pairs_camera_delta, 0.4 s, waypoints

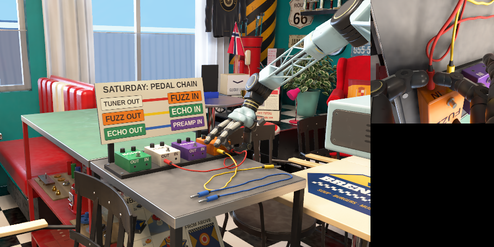R 172 104 1474, -42 90 -12, -73 -42 -54, 5, tips 0 -18 156, 30 95 177, 0 11 159, -30 95 176. Camera 436, 1 -98 -21

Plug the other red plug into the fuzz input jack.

position x=-7 y=-2 z=+10 rotation rx=+0.5 ry=+0.0 rz=-0.1 grip=-5 thumb thumb_x=+0 thumb_y=+13 thumb_z=-8 index index_x=+0 index_y=+0 index_z=+0 middle middle_x=+0 middle_y=-21 middle_z=-14 ring ring_x=+0 ring_y=+0 ring_z=+0
